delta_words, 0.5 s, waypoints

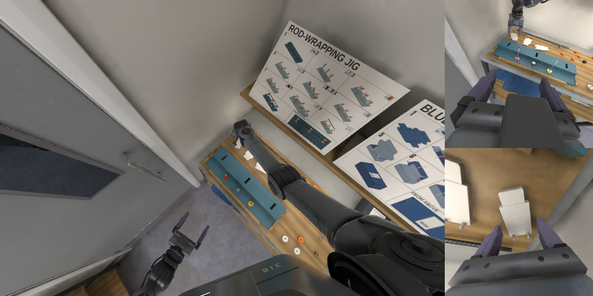R 111 915 430, 6 98 20, -95 0 30, 72. L -112 756 -49, 47 42 78, 86 0 -51, 94. Base. Camera 956, 0 93 36, 100 0 0

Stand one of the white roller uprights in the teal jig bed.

R right 1 down 13 close 30 L right 0
